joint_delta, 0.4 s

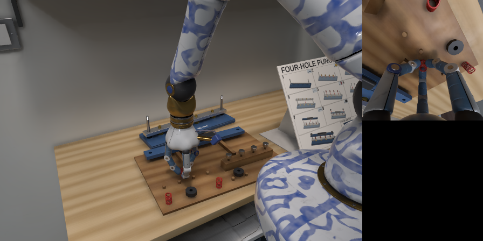R joints -36 39 -9 118 15 23 -89, 413 194 33, 1 1 -100, -26 97 0, 12, tips 0 -13 146, 13 8 146, -11 6 147. Torso joints 569. Base. Camera -121 462 488, 80 -40 -44, -46 -89 -4

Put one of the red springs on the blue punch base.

R525470482485492545504488t500507497i491495496m509494495 B500500500
